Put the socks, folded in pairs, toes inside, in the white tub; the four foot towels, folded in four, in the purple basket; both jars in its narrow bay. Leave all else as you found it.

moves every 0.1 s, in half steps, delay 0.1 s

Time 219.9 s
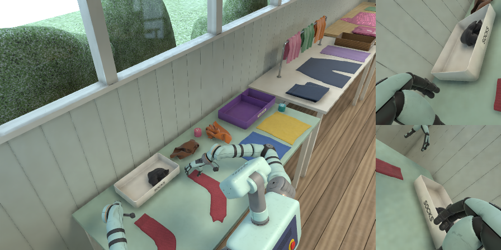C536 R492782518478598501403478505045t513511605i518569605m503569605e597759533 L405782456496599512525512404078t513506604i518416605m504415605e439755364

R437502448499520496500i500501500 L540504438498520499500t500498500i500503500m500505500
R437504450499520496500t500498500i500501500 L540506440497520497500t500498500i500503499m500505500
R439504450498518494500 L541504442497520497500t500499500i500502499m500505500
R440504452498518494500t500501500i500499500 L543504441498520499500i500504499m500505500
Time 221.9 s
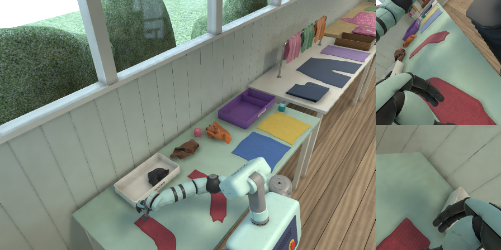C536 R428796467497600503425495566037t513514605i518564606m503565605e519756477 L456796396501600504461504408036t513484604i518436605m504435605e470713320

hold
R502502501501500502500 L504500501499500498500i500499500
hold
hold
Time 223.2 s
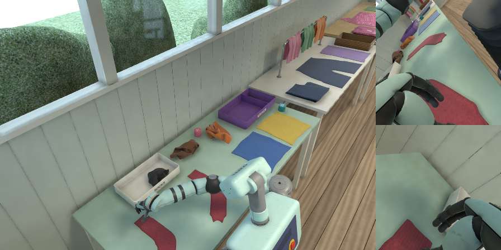C536 R428797467496600503425495566037t513514605i518564606m503565605e518755475 L457797395502600503460504408037t513485604i518436605m504436605e470713320

R497526505e498502492 L501526504500488500500
R496534507t500501500i500499500e497500490 L502534506500486500500t500499500m500501500e484524496
R496532507e497500488 L502534506502486501500
R497530505e498502486 L502530506502488501500
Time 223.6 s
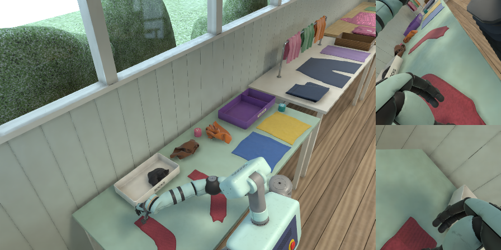C536 R427802468496600503425495566036t513515605i518564606m503564605e518755474 L457802396502600504468504405036t513485604i518437605m504436605e468716320

R499526504e498506486 L503528503500492500500
R501524504e499506490 L502524501500496500500
R502522501e500506492 L502522499
R502518499e500504492 L502518499
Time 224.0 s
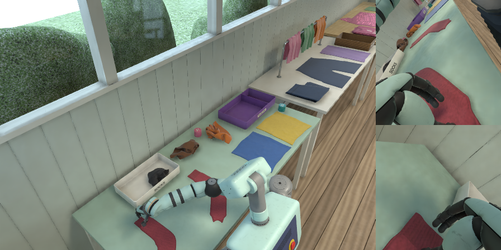C536 R426809469496600503425495566036t513515605i518563606m503564605e518756471 L457809397502600504473505404035t513485604i518437605m504437605e465720320

R504516499e500504492 L502516499
R504514499e500506492 L502516499
R502512501e500506492 L502512499
R502510501 L504508499
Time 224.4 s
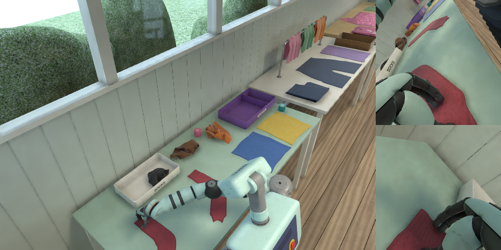C536 R426812469496600503425495566036t513515605i518563606m503564605e518757470 L456812397502600504473505404035t513485604i518437605m504437605e463723320

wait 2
Lt501501500
hold
Rt499500500
Rt500503500i500497500m500499500 L502504501t501498500i500501500m500501500
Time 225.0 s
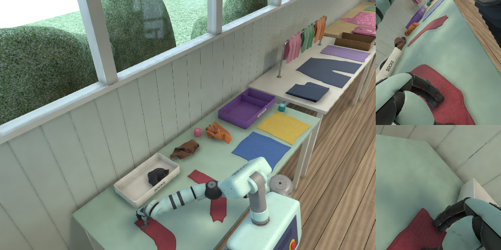C536 R426813469496600503425495566035t513515605i518563606m503564605e518757469 L457813397501600504473504404035t512484604i518437605m504437605e463724320

Rt500511498i500492498m500496499 Lt501491499i500506499m500503499
Rt501518496i500488497m500494498 Lt502483497i500511498m500506499
Rt501518495i500489497m500493498 Lt502481496i500511498m500506499
Rt501514496i500491498m500494499 Lt502485496i500509498m500506499
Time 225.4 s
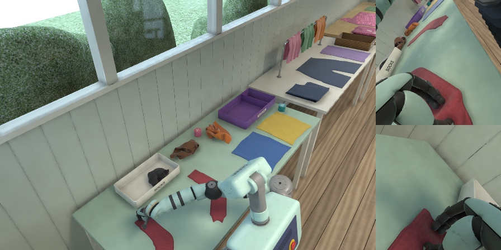C536 R426813469496600503425495566022t513524603i518556604m504560604e518757469 L457813397501600504473504404024t513477603i518442604m504439604e463724320

Rt500506499i500496500 L502502499t501492498i500506499m500505499
Rt500499502i500500501m500498501 Lt500501501i500502500m500503500
Rt499495502 Lt499505502i500499501
Rt499495502i500502501 L502500499t499506502m500501501
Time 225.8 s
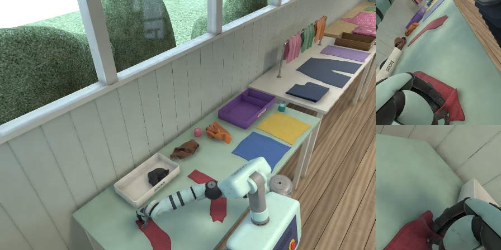C536 R426813469496600503425495566005t514534601i518549603m504555604e518758469 L457813397502600504473505404005t514465601i518450603m504445603e463724320

Rt499496501 Lt499505502i500498501m500500501
Rt499494502i500504502m500501501 Lt499506502i500497501m500499501
Rt499492502i500506501m500502501 Lt499508502i500495501m500497501
Rt499492502i500506501m500503501 Lt500508502i500495501
Rt500492501 Lt500509502i500495501m500497501
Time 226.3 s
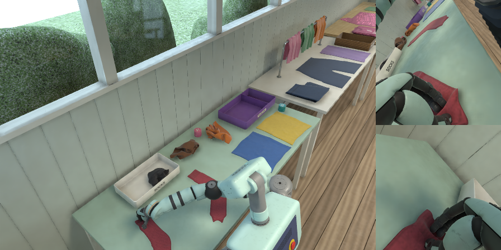C536 R426813469496600503425495566013t513528603i518553605m504555605e518757469 L457813397502600505473505404013t513471603i518447604m504445605e463724320

Rt500493501 Lt500509501
R502504499t500495501i500499500m500498500 Lt500504501i500500501m500501500
Rt500499501i500499500m500499500 Lt500501500m500501500
Rt501507499i500495499m500497499 Lt501492499i500505499m500503499
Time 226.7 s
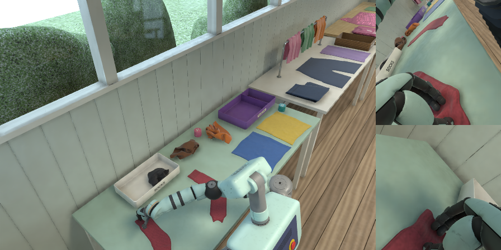C536 R426813469496600503425495566021t513523604i518557605m504557605e518757469 L457813397502600504473505404021t513476604i518443605m504443605e463724320

Rt501513496i500492497m500496498 Lt501485496i500509497m500505498
Rt502518494i500489497m500494498 Lt502482494i500511496m500506498
hold
Rm500497499 Lt501493498m500503500
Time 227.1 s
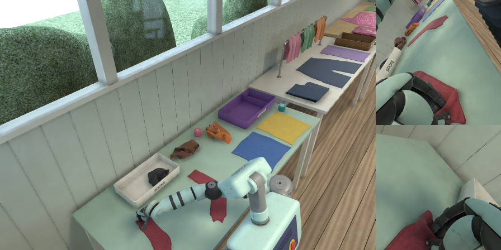C536 R426813469496600503425495566004t514534601i518549603m504553604e518758469 L457813397502600504473505404003t514464601i518451603m504448604e463724320

Rt501507497i499495498m500497499 Lt501493498i499505499m500503500
Rt501507498i499494498 Li499506498
Rt501508498i499493498m500498500 L502502499t501492497i499507498m500504499
Rm500498500 Li500508498
Rt501509497i500492497m500497500 Lt501491497m500504499
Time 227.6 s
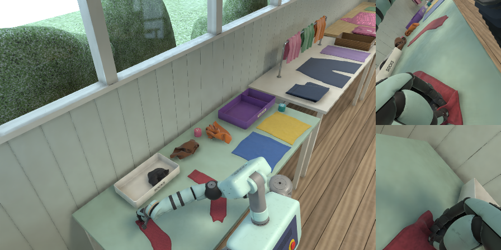C536 R426813469496600503425495566000t513537601i517548604m504548603e518758469 L457813397502600505473505404000t514463601i517451604m504450604e463724320

Ri500491497
Rt501509496 Lt501490496i499508497m500504499
Rt501510496i499490497m500497499 Li499509497
Lt501489496m500505499
hold
Rt501511495i500490496m500497499 Lt501489495
Lt501488495i500510496m500505498
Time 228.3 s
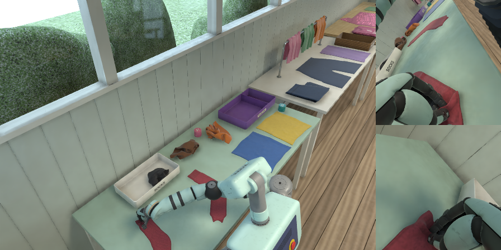C536 R426813469496600503425495566000t513537602i518548605m503546603e518758469 L457813397502600505473505404000t513463602i517451604m503451604e463724320

Ri500489496
hold
Lm501505498
Rt501512495m501497499
hold
R508490498 L504492501
R520470497 L511470503498504501500
R527454501e509462558 L519454508500508500500
R532448504e509456551 L521450511500508500500
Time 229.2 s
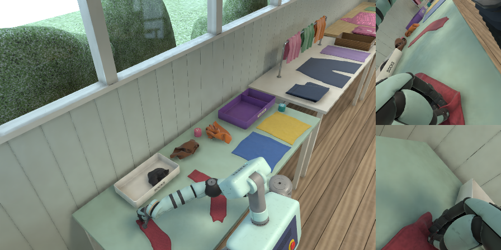C536 R428810469496600504425494566000t513537602i518547605m504546604e518756474 L457810397502600504472504404000t514463602i517451604m504452604e464722320

R531450506 L522454513500510500500
R527454509 L521456517500510500500
R524456514 L520456522500510500500
R524454521 L519456526500514500500
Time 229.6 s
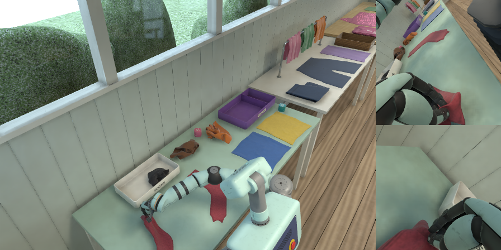C536 R434799470495600504425494566000t513537602i518547605m504546604e521747485 L462799400502600504465504406000t514463602i517451604m504452604e467716320

R527452524 L523456531500516500500
R530454527 L526454535502516499500
R531456531 L526456537502516499500
R531458533 L528460542499516498500
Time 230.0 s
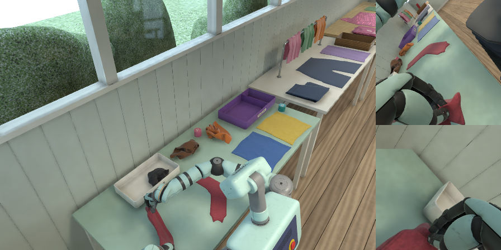C536 R439789475495600504425494566000t513537602i518547605m504546604e525741493 L466789407502600504455504411000t514463602i517451604m504452604e466718321

R531466533 L528468544499514498500
R532478535 L528478542502510499500
R535484538 L531484541
R537490538 L534492543
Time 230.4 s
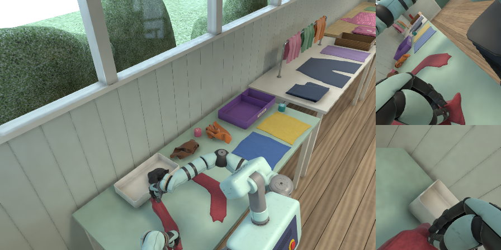C536 R445782482495600504425494566000t513537602i518547605m504546604e531736502 L471782415503600503446504416000t514463602i517451604m504452604e455732325

R537496540e534490536 L537496546
R539498546 L539496548
R539496548 L541496547
R540496550 L541498547
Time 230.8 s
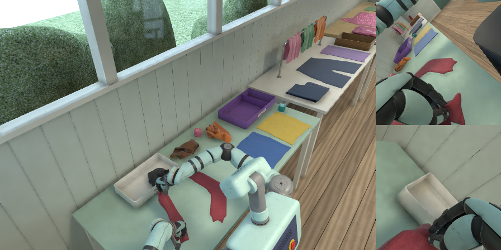C536 R454780492495600503425494566000t513537602i518547605m504546604e539735511 L479780427503600503445504416000t514463602i517451604m504452604e446744337

R542498549 L542498549
R542498551 L542498551500498500500
R542498551 L544498550
R543498553 L544498549502498499500
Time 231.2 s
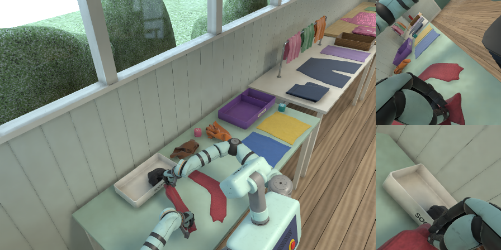C536 R462780503495600503425494566000t513537602i518547605m504546604e550734519 L488780438503600503446504416000t514463602i517451604m504452604e440749355

R543498553 L544498549
R542500549 L544498549502498499500
R542500549 L541498547
R541498547m500497499 L541500545502498499500
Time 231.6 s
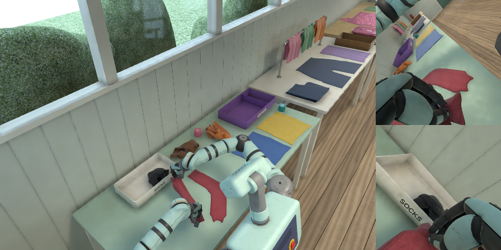C536 R472779515495600503425494566000t513537602i518547605m504546604e561735526 L498779449503600503447504415000t514463602i517451604m504452604e438751373

R543500545 L543500545
R545500544 L545500544501496502500
R549500545 L550500543e520502575
R555500544 L555500544502496499500
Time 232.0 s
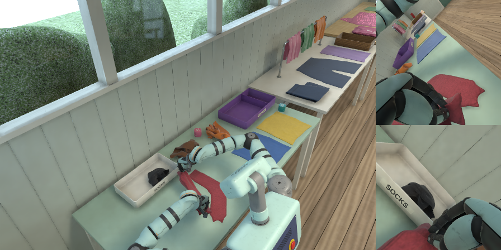C536 R481779526496600503425494566000t513537602i518547605m504546604e573736530 L507779460502600503449504414000t514463602i517451604m504452604e441750390

R559502543 L557500543
R561500542 L561502542502496499500
R563502542 L564502541502494499500
R563502542 L564502539502494499500
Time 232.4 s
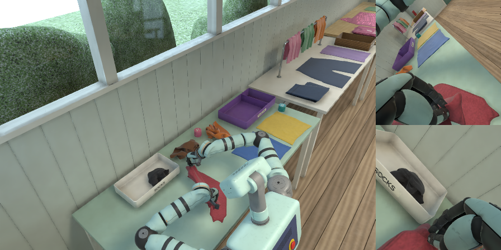C536 R494779536495600503425494566000t513537602i518547605m504546604e587736532 L520779470502600503451504413000t514463602i517451604m504452604e448749407

R562502538 L561502536502494499500
R561502536 L559502534502494499500
R556502531 L556502531502494499500
R551502528 L552502526502494499500
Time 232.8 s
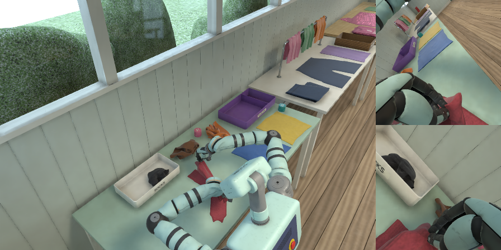C536 R507780545495600503425494566000t513537602i518547605m504546604e602735532 L534780479502600504455504411000t514463602i517451604m504452604e458747421

R543504524 L545502521502492499500
R538504519 L536502520500492500500e535502530
R528502513 L528504513500494500500e526504522
R519502508 L519504508502494499500
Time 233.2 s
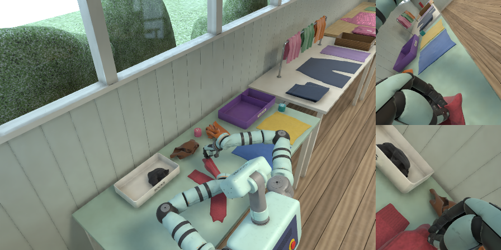C536 R518781551495600503425494566000t513537602i518547605m504546604e611733530 L544780485501600503460504408000t514463602i517451604m504452604e467745430

R509506502 L509506502502492499500
R499510498e496494499 L499510498502490499500
R493516496e488498503 L495516495502490499500
R488522493e487512507 L490522492500490500500
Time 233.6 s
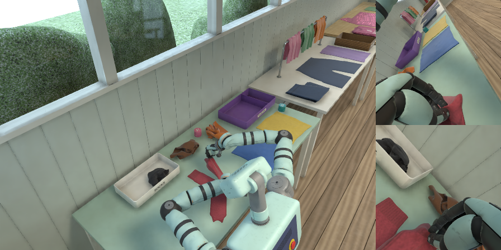C536 R520782552496600503425494566000t513537602i518547605m504546604e613733529 L546782486501600504466504406000t514463602i517451604m504452604e470745432

R485526491e484514508 L485526491500490500500
R485528491 L483530490500492500500
R480532489 L479532489
R474534486 L474534488500498500500
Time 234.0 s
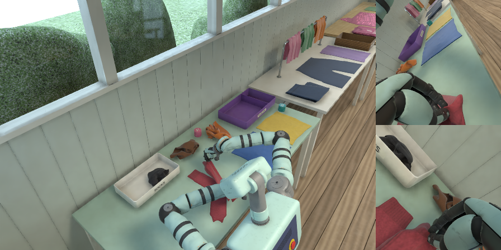C536 R517788551496600503425495566000t513537602i518547605m504546604e610735530 L543788485501600504473504404000t514463602i517451604m504452604e468748431

R469536485 L469538485
R467538484 L467540484
R464540482 L467540484
R467538484 L467540484
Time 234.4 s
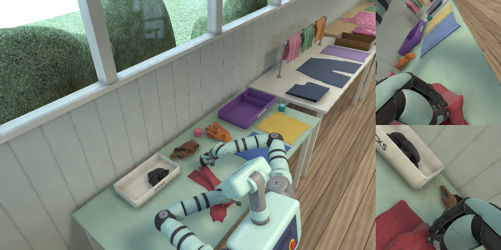C536 R510796548496600503425495566000t513537602i518547605m504546604e603740532 L536796482501600504474505404000t514463602i517451604m504452604e462755425

R472534487 L469536485
R474532486 L474532488
R479530489 L479530491
R485526491 L485526491
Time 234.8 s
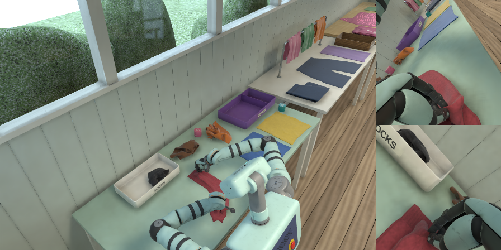C536 R504804546496600503425495566000t513537602i518547605m504546604e595746533 L530803480501600504474505404000t514463602i517451604m504452604e457761419

R490520492 L490522492
R493518496 L492520494
R495518495 L495518495
R497514495 L495514497
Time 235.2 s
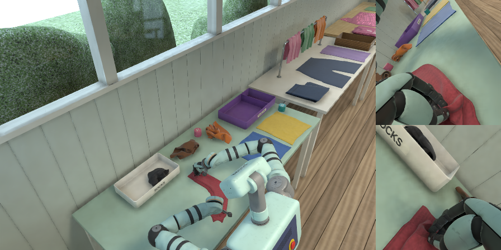C536 R500810545496600503425495566000t513537602i518547605m504546604e592749534 L527809478501600504473504404000t514463602i517451604m504452604e456765416

R498508499 L498510499
R499504498
hold
L499500498
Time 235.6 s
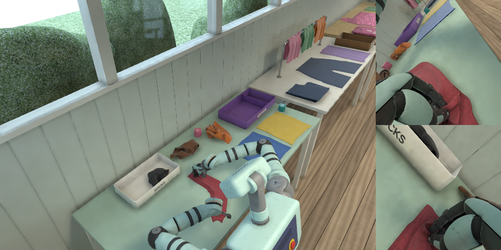C536 R500812544496600503425495566000t513537602i518547605m504546604e591751533 L526812478501600504474504404000t514463602i517451604m504452604e456767415

hold
hold
hold
R499500496 L499500496
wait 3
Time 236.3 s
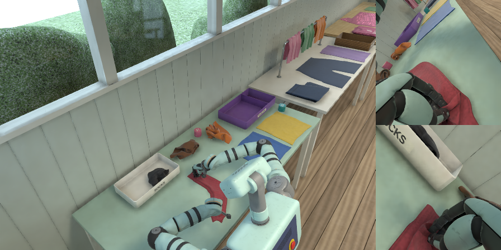C536 R500812544496600503425495566000t513537602i518547605m504546604e591751533 L526812478501600504474504404000t514463602i517451604m504452604e455767414

R499500496 L499502498
R499502496
R499502496 L499504498
R499502496 L501504496t501489495
R498502499t501508497i499492497m500498499 L500502494t501490496i500509497
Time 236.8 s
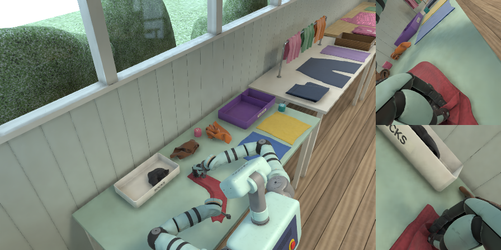C536 R499812544496600503425495566000t513537602i518547605m504546604e591751533 L526812478501600504474504404000t514463602i517451604m504452604e455767414

R496502501t500498500i499499499m500502500 L498500492t500491496i500508497m500503498
R495500503t500491502i500503500m500505501 L498500492t500495498i500506498m500502499
R495500503t500490502i500504500 L500502492t499504501i499500500m500498501
R497500503t500487502i500507501m500507501 L500502492t499511502i500495501m500494501
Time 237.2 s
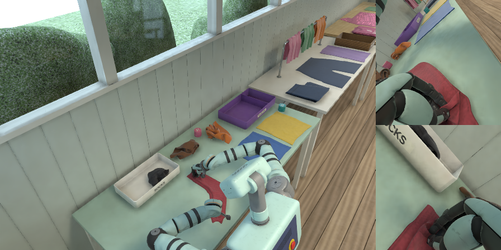C536 R498812544496600503425495566002t513534603i518548604m504549604e590751533 L525812476501600504474504404000t514463603i518451604m504452604e455767413

R497500503t500489502i500505501m500504501 L500500492i500496501m500496501
R497500503t500486501i500507500m500505500 L500500492t499512501i500492501m500492501
R495500503i500505500 L498500492t499506501i500496501m500496501
R494502502t499488500i500509500m500505500 L498500492t499510500i500491500m500491500
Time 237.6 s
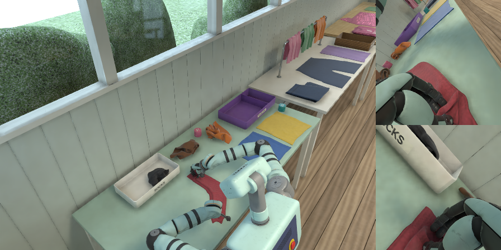C536 R497812545496600503425495566017t513524604i518554605m504554605e589751533 L525812475501600504474504404013t513473604i518447605m504447605e454767413

R496502501i500504500 L500500492t500506500i500495500m500495500
R497500503t500490500i500504500m500506500 L500500492t500510499i500491499m500491499
R497500503t500491500 L500500492t500502500i500499500m500498500
R497502503t500491499i500504500m500505500 L500500492t500504500i500496500m500496500
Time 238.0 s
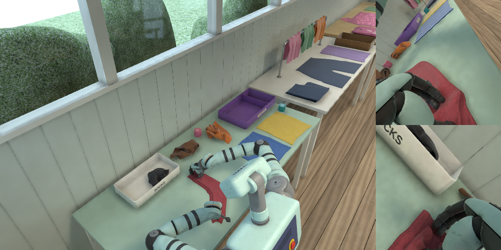C536 R496812546496600503425495566032t512515604i518560605m504559605e588752533 L525812474501600504474504404030t512482604i518439605m504439605e454767412

R497502503t500493499i500504500m500504500 L500500492
R497500503t500493499i500505500m500505500 L498500492t500504500i500496500m500496500
R497498503t500494500i500505500m500505500 L498498494t500502500i500498500m500498500
R499486502 L501486498t500504500i500496500m500496500
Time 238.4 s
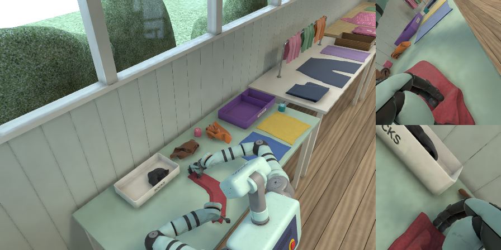C536 R495812547496600503425495566045t513507603i518565605m504565605e587752533 L524812472501600504474504404038t512486604i518435605m504435605e453767411

R502472501t500496501i500504500m500504500 L503472503i500498500m500498500
R504464501t500502501 L504466507t501505500i500496500m500496500
R504464501i500503500m500504500 L503466505t501502500i500498500m500498500
R504466501t500504500 L502466506t500504500i500496500m500496500
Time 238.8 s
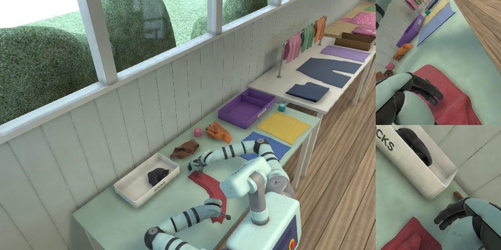C536 R495806548496600503425494566054t512503604i518570605m504570605e588749533 L525806473501600504474504404046t513490604i518431605m504431605e453763412

R504468501e502476499 L502468506t500503500
R502480499 L503482503
L502494499
hold
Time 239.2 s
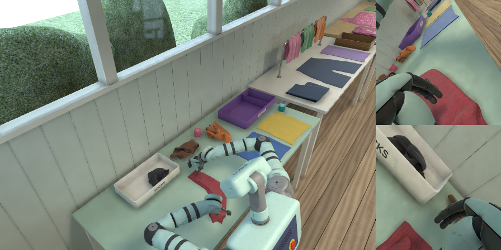C536 R496801548496600503425494566053t513506604i518571605m504572605e589745533 L525800474501600504474504404052t513493604i518428605m503428605e453758414

R499498498
R504496501500498500500 L501500502500498500500
R520488511502488501500 L502500522500488500500
R537478523503476505500 L505502544500480500500t500501500i500499500
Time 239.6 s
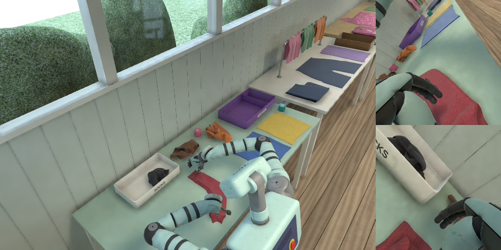C536 R496800549496600503424494564053t513506604i518572605m504572605e589745533 L525800475501600504476504403053t513493604i518428605m503428605e453758414

R545474532504472507500 L507502552500476500500
R547474531504472507500 L506502548500476500500
R545476530503472505500 L505504544500478500500
R545480530503472505500 L504504540501480502500m500499500
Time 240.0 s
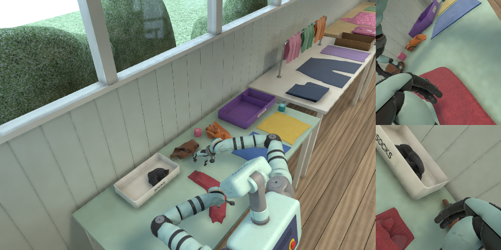C536 R506794556490599505412489547053t513506604i518572605m504572605e602742533 L526801487501600503493503400054t513494604i518427605m503428605e459757422

R547482529502472508500 L505504534501482502500
R549484531503472510500 L506504530502484499500
R552486532504472509500 L503506528502484499500
R552488532503472510500 L503508526502486499500
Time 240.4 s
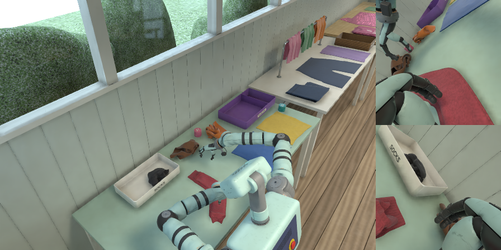C536 R515791562484599504406483529053t513506604i518572605m504572605e612739530 L527802494500600503505503400054t513494604i518427605m503427605e465757428

R554490531501472510500 L504512524502488501500
R556490533501470512500 L504514522502488501500
R556492531502470514500 L503516518502488499500
R553492530501474512500 L504518515502490499500
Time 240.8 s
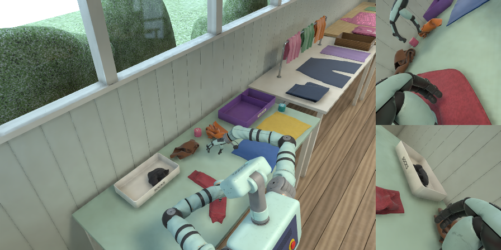C536 R529788571473596501404473505053t513506604i518572605m504572605e619742528 L527805501499600504517504401054t513494604i518427605m503427605e470758431

R546494525501476510500e501532502 L503516510501492502500
R539498521501478510500e498540501 L502516506
R534500518498484509500e494542502 L501516502502498499500
R529500515498486507500e488542503 L501514498
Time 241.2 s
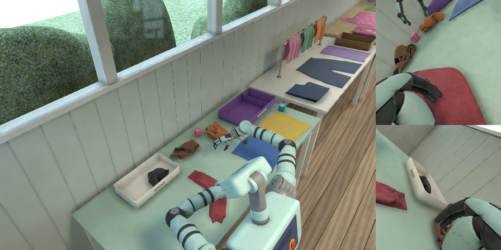C536 R538787577465594496407465489053t513506604i518572605m504572605e621748528 L528808503499600504522504402054t513494604i518427605m503427605e474760433

R524500512500488506500e483540506 L499512496
R521500509499490504500e483534505 L499512498
R519500508499490504500e482526503 L501514498
R514500505499492504500e484518502 L501512496
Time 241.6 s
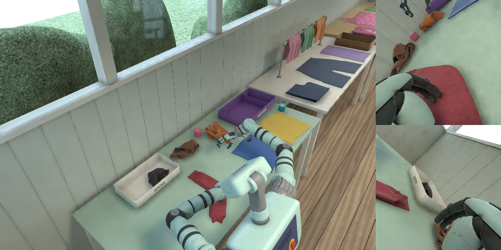C536 R544787580461592492410460481053t513506604i518572605m504572605e618757529 L528811503499600504522504403054t513494604i518427605m503427605e474762433

R506500500e490510503 L499506498
L499506498
hold
hold
Lt501501500
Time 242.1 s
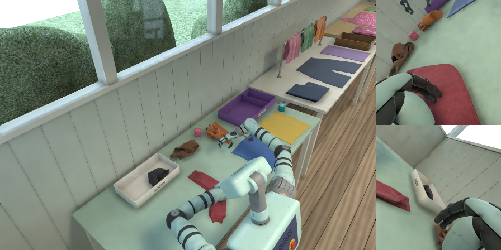C536 R545787580460591490411459478053t513506604i518572605m504572605e616759529 L528812503499600504522504403054t512494604i518427605m503427605e474763433

hold
Lt501496500i500502500m500501500
Lt501489500i500507500m500504500
Lt501481498i499511499m500506499
Lt502479498i499512499m500507499
Lt502481497i500511498m500508499
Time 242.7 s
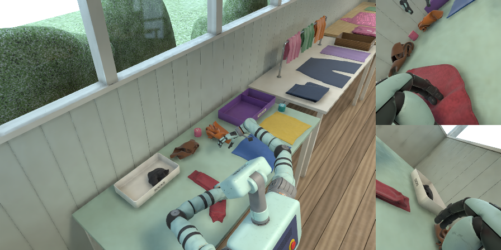C536 R545787580460591490411459478053t513506604i518572605m504572605e616759529 L528812503499600504522504403038t513484604i517435605m504431605e474763433

Lt501491499i500507499m500507500
Lt500499500i500503500
Lt499503501m500503500
Lm500502500
Lt499506502i500498501m500500501
